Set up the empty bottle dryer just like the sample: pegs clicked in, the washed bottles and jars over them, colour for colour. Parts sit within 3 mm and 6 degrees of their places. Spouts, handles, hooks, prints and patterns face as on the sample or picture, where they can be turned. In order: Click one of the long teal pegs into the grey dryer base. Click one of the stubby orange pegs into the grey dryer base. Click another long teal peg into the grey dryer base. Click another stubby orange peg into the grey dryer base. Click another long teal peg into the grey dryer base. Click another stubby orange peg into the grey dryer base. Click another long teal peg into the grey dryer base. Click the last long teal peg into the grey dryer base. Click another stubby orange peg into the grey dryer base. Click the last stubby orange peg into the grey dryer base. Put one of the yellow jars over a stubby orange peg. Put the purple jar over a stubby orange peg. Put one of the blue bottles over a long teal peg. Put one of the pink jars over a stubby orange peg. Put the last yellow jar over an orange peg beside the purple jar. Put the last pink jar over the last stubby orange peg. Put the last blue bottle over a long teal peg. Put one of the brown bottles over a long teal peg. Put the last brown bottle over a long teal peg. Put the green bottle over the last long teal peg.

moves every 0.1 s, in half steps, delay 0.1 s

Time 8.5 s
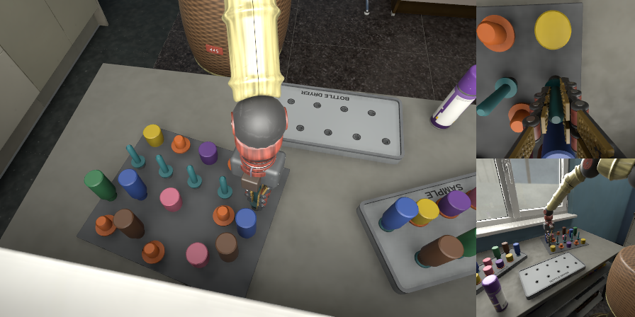C559 R501658321500600500593500464014e494521406

R581452544500504500500
R593476549502504500500
R597494550502504498500
R597500550500506498500
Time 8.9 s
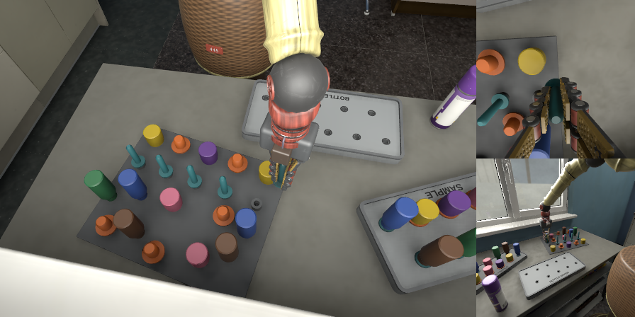C559 R518650330499600500592501461014e503514412

R595502552500506498500
R596500554
R596502554500504498500
R596502552500506498500
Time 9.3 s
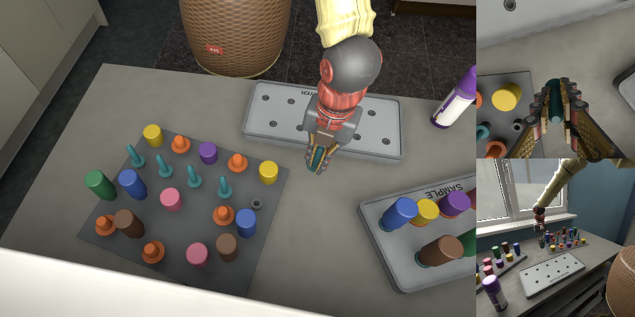C559 R538651339499600500591500458014e513513417

R596504552
R596502552500504498500
R596502552500504498500
R596502552500506498500
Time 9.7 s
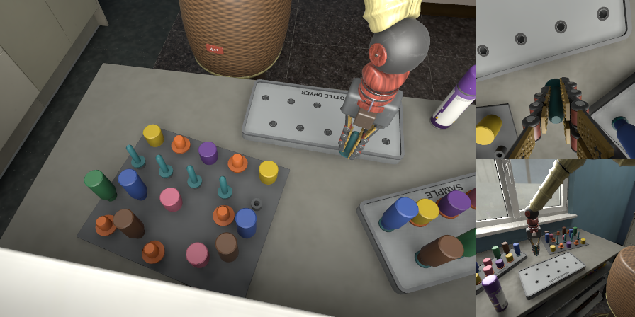C559 R559653349500600500589500455014e524513422

R596504552
R591508549500504500500
R580512542500504498500
R560516533500504498500
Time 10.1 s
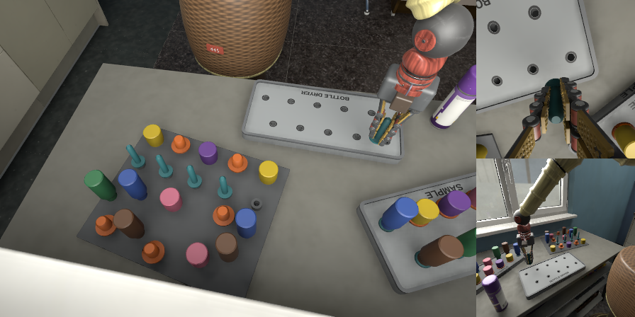C559 R578655359499600500588501452014e534516426

R538520523
R519516512
hold
R500498504
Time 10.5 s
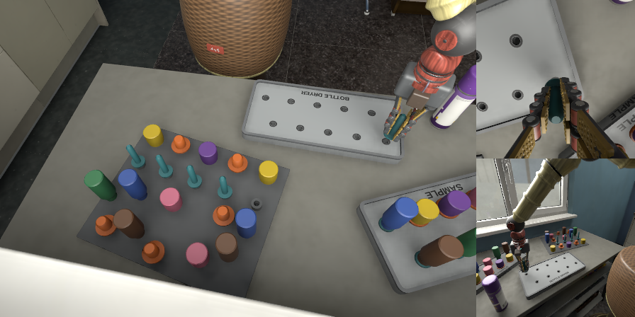C559 R586659362500600500587500451014e538518426

hold
hold
hold
R496502500
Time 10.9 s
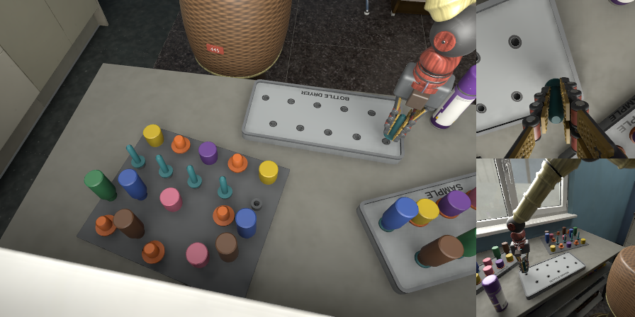C559 R585659363500600500587500451014e538518426

R494508499
R494510501
R498506502
R500504502
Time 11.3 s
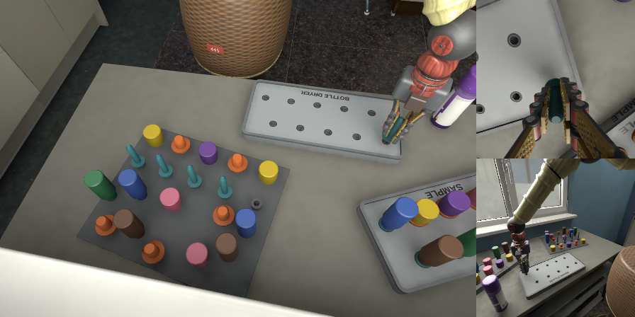C559 R585661362500600500587500451014e538520425

R500504504
R498502504
R498502502
R498502502
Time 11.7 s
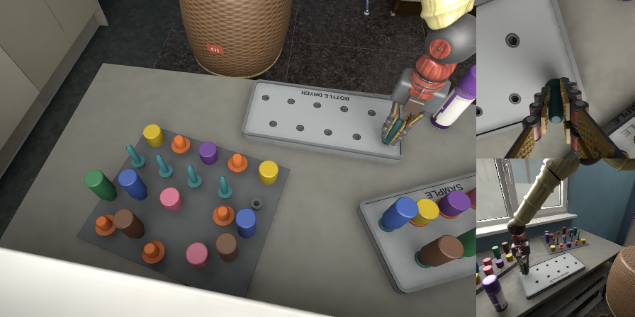C559 R585663362500600500587500451014e538520425

R500506502
R500514504
R498522504
R495526505500500500500
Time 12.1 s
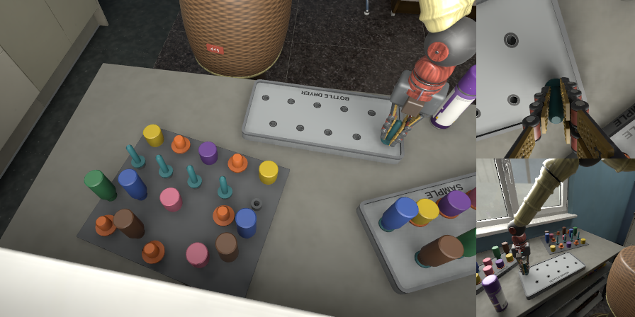C559 R585664362500600500587500451014e539522424

R495532507502500502500
R493530507
R493536509502500502500
R491540511
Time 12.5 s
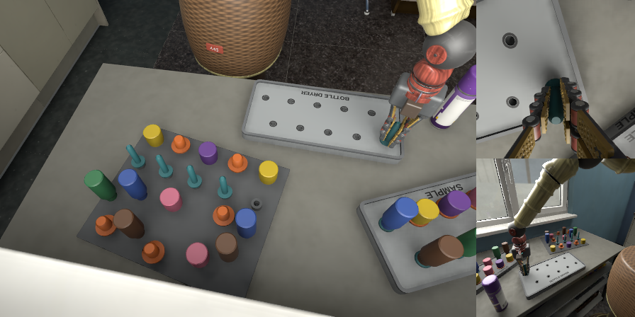C559 R585666362500600500587500451014e539524423

R491544511502500502500
R491546511
R491544511
R493522507
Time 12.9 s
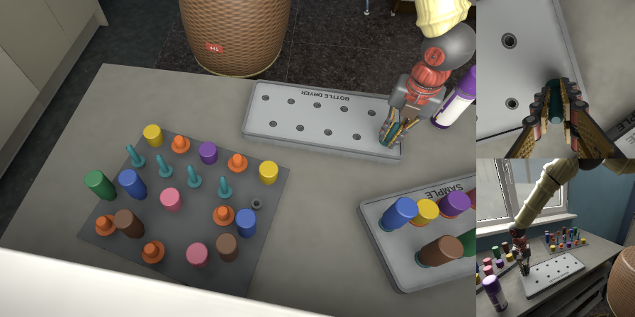C559 R585667362500600500587500451014e540525423

R496506503500500500500
R498504502
hold
hold
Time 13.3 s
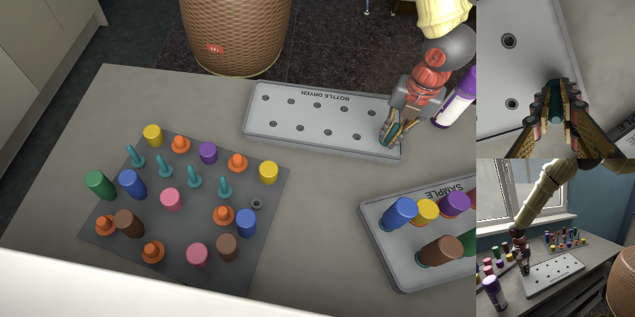C559 R585667362500600501587501451014e540524423

R498500502498500500513
R498496502
hold
R498492502
R498474504
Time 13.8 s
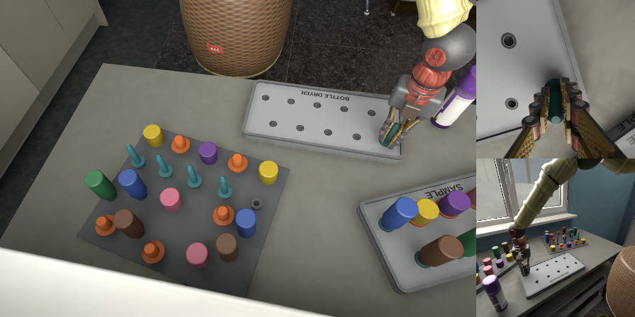C559 R585667362500600500587500451020e539523424

R496450503
R498414504
R493396505
R482388500
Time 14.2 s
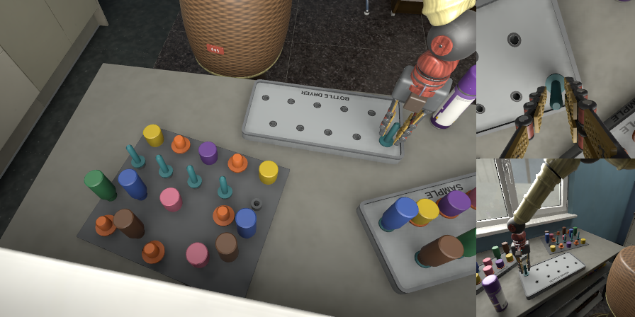C559 R585655362500600500587500451027e536514428

R460400497502500500516
R429428489
R403456486
R387482484500498502500
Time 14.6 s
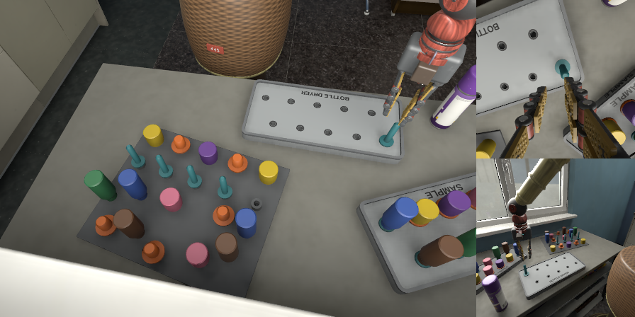C559 R575638361500600500587500451029e526503432

R385496484
R385510486500498502500
R387518484
R387522484
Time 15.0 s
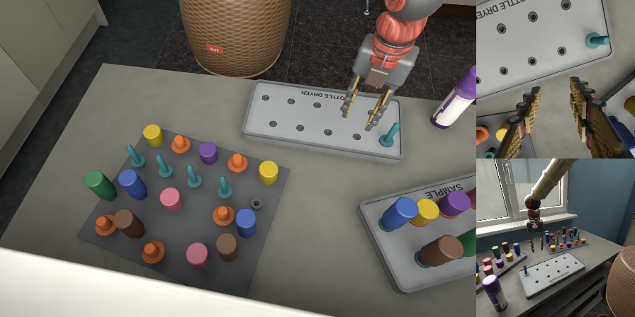C559 R551638357500600500588500452043e515500430

R387522484500498502500
R387522484
R387522484
R387522486500498502500
